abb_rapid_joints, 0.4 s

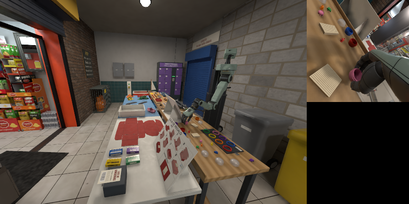R joints 44 28 85 -12 -76 -1, 553 -495 30, -15 -14 -98, 68 -74 0, 42, tips 20 26 149, 31 88 150, 8 86 150, -13 49 71. Torso joints 664. Base. Camera 1653 -645 565, -94 -20 -28, -21 98 2
MoveAbsJ [43.9,28.4,85.1,-11.7,-76.3,-1.5], vmax, fine, tool0;
g_MoveTo 41.8;
Set_thumb [19.8,26.1,148.7];
Set_index [30.7,87.6,149.8];
Set_middle [8.0,86.5,149.7];
Set_ring [-13.4,49.3,71.1];
Set_torso [664.4];
Set_base [0.0,0.0,0.0];

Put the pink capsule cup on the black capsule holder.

MoveAbsJ [42.7,30.2,89.3,-11.8,-82.1,-2.3], vmax, fine, tool0;
g_MoveTo 27.3;
Set_thumb [20.1,33.4,147.9];
Set_index [30.4,84.6,149.2];
Set_middle [8.0,83.3,148.9];
Set_ring [-13.4,49.8,70.1];
